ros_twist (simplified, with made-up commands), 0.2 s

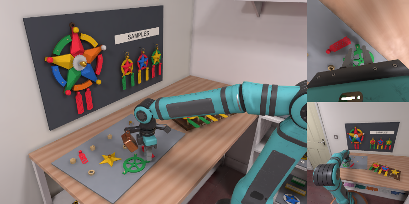R 435 -27 43, 0 0 -100, -66 75 0, 26. Camera 85 719 708, 36 -82 -44, -92 -39 -1

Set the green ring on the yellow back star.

twist: {linear: {x: 0.000, y: -0.004, z: -0.042}, angular: {x: 0.00, y: 0.00, z: 0.00}}
gripper: {position: 0.026}
